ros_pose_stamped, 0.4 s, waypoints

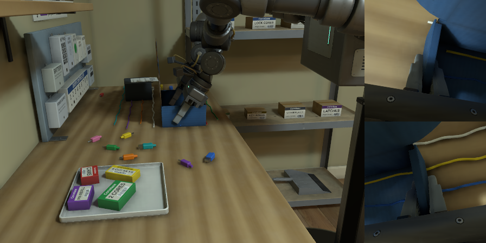R 598 -157 26, 53 6 -84, 12 -99 0, 12. L 565 50 29, 55 7 -83, 13 -99 1, 9. Base. Camera 489 1053 371, 6 -94 -33, -100 -5 -2
right_pose: {position: {x: 0.5979, y: -0.1571, z: 0.0264}, orientation: {x: -0.958, y: -0.060, z: -0.279, w: 0.016}}
right_gripper: {position: 0.0117}
left_pose: {position: {x: 0.5654, y: 0.0503, z: 0.0295}, orientation: {x: -0.954, y: -0.064, z: -0.291, w: 0.015}}
left_gripper: {position: 0.0091}
base: {forward: 0.0000, left: 0.0000, turn_left: 0.000}

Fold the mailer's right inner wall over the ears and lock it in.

right_pose: {position: {x: 0.5999, y: -0.1523, z: 0.0009}, orientation: {x: -0.948, y: -0.062, z: -0.311, w: 0.023}}
right_gripper: {position: 0.0257}
left_pose: {position: {x: 0.5703, y: 0.0558, z: 0.0141}, orientation: {x: -0.944, y: -0.070, z: -0.322, w: 0.022}}
left_gripper: {position: 0.0261}
